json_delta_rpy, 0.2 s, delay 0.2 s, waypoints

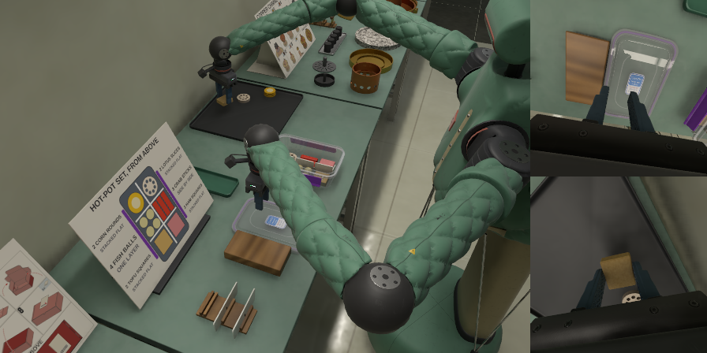R 967 -262 886, 1 0 -100, 86 -51 1, 43. L 652 326 960, 0 0 -100, -14 -99 0, 30. Base. Camera 408 1195 1863, 19 -72 -67, -97 -26 0

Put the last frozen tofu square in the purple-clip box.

{"right": {"position": {"x": -30.9, "y": 21.3, "z": 27.3}, "rotation": {"roll": -0.1, "pitch": 0.5, "yaw": -0.1}, "grip": 0.38}, "left": {"position": {"x": -0.7, "y": 0.3, "z": 0.7}, "rotation": {"roll": -0.1, "pitch": 0.3, "yaw": -0.3}}, "base": {"forward": 0.4, "left": -0.4, "turn_left": 0.0}}
